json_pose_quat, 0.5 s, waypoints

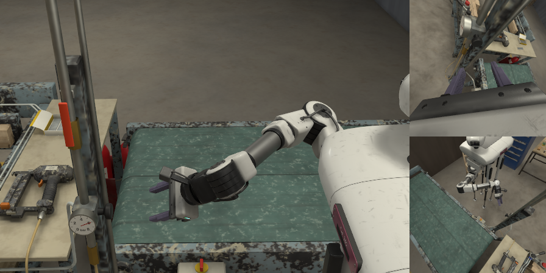R 369 533 385, 39 71 -59, 82 3 57, 58. Camera -546 417 1117, 86 0 -52, -1 -100 -1
{"arm": {"position": [0.369, 0.533, 0.385], "rotation": [0.062, -0.533, -0.715, -0.448], "gripper": 0.058}}

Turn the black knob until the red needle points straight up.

{"arm": {"position": [0.368, 0.573, 0.380], "rotation": [0.064, -0.524, -0.715, -0.458]}}
